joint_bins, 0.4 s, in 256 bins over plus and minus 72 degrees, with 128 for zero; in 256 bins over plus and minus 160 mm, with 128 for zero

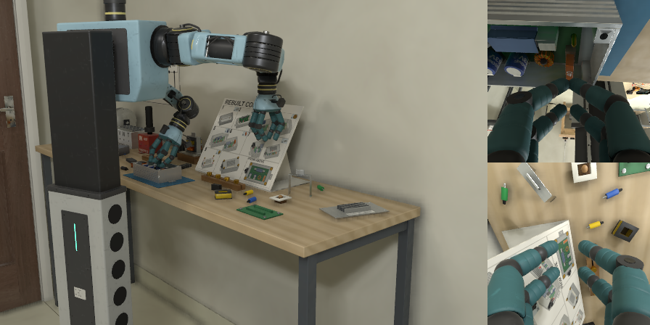R joints 100 105 -111 135 80 -83 -120, 303 -378 181, 0 0 -100, -87 49 0, 22, tips 19 -19 131, 19 19 131, -19 19 131, -19 -19 131. L joints 80 4 -118 92 -68 78 -28, 235 15 72, -55 23 -81, -33 -94 -5, 0, tips 19 7 131, 19 -7 130, -19 -10 131, -19 9 131. Torso joints 813. Base. Camera -1197 -1167 461, 84 49 -21, 50 -86 -1

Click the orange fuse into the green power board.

128 128 128 128 128 128 128 49 128 128 128 128 128 128 128 128 128 128 128 128 126 127 127 126 127 127 127 0 128 128 128 128 128 128 128 128 128 128 128 128 128 128 128 128
